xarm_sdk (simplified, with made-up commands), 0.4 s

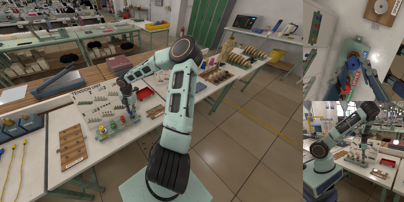R 484 -66 104, 0 0 -100, -84 -54 0, 31. Base. Camera -13 90 726, 58 -39 -71, -56 -83 0
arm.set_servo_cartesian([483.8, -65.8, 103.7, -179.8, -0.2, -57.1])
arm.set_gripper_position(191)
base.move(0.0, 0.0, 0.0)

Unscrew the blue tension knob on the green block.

arm.set_servo_cartesian([483.6, -66.0, 103.8, -180.0, 0.1, -2.6])
arm.set_gripper_position(160)
base.move(0.0, 0.1, 0.0)
